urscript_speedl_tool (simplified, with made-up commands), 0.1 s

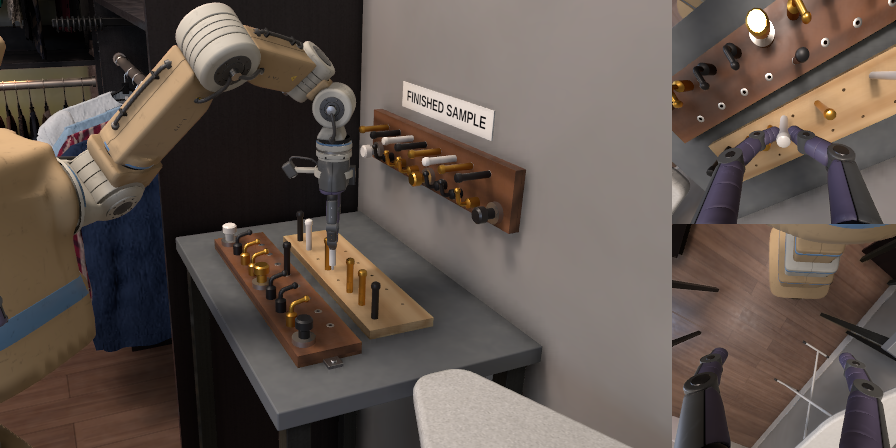R -361 318 515, 0 100 0, 59 0 81, 126, tips 0 -74 146, 0 74 147. L 1 460 1108, 0 100 0, 6 0 100, 6, tips 0 11 146, 0 -11 146. Base. Camera 1423, 0 36 93, 100 -1 0

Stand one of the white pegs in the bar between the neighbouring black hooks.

right: speedl(in_tool([0.002, -0.007, 0.000, 0.00, 0.00, 0.00]), a=5)
right: rq_move(0)
right: set_thumb([0.000, 0.000, 0.000])
right: set_index([0.000, 0.000, 0.000])
left: speedl(in_tool([0.115, -0.173, -0.010, -0.02, -0.02, -0.39]), a=5)
left: rq_move(255)
left: set_thumb([0.000, 0.000, 0.000])
left: set_index([0.000, 0.000, 0.000])
set_base([0.000, 0.000, 0.00])
